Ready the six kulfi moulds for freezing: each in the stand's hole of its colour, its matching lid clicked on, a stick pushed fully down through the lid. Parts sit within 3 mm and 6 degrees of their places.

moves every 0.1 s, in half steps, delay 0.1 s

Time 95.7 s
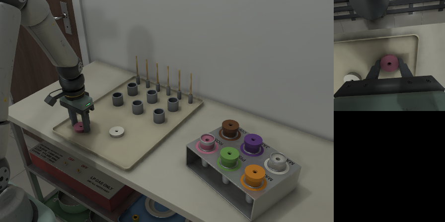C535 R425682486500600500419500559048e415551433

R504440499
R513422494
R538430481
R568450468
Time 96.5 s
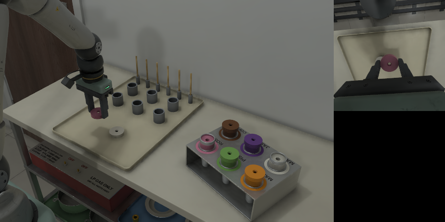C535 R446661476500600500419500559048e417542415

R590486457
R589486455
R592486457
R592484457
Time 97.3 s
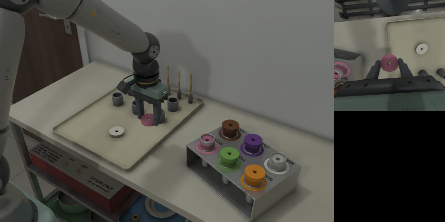C535 R487654456500600500419500558048e430543409

R592486457
R592486457
R592486457
R588486458
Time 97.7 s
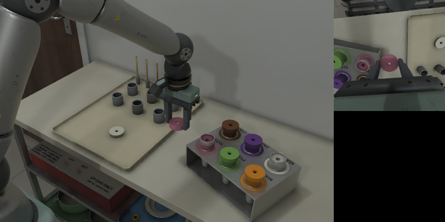C535 R508651447500600500419500559048e439546408

R576494461
R564504469
R544512479
R524514489
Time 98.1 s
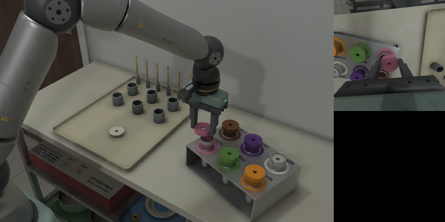C535 R524650439499600500419500558048e448551407

R509508495
hold
hold
R498508501
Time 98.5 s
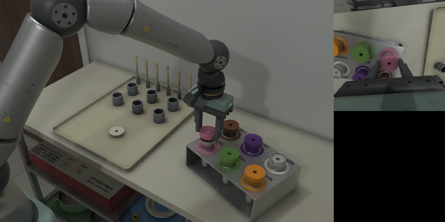C535 R526652438500600500419500559048e451553407

R498518501
R499522502
R501524502
R500526500
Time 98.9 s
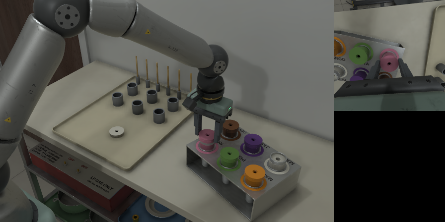C535 R526656438500600500419500559048e452554407

R500526500
R500524500
hold
R500514500
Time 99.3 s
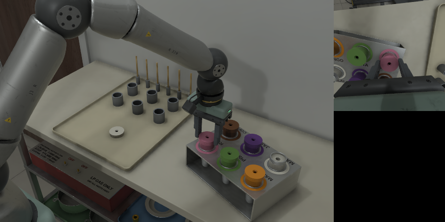C535 R526657438500600500419500559048e453554408

R500506500
hold
R500504500
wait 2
R500504500500498500518
R500500500
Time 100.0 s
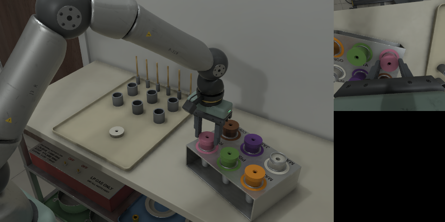C535 R526657438500600500419500559048e453554408

R500484500
R498460501
R489434505
R477422515
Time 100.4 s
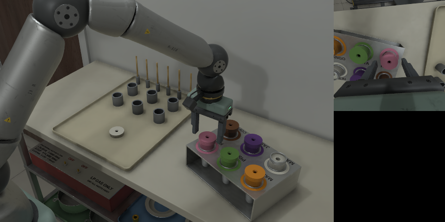C535 R525653438500600500418500558066e451553407

R449454532
R422500546
R411530553
R411538551
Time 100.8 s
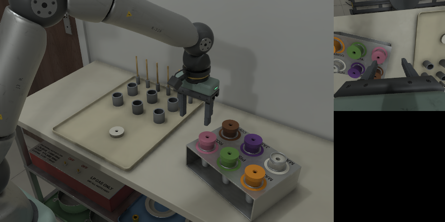C535 R514644445500600500418500558066e442547406

R413542550
R413542552
R413542552
R413542552
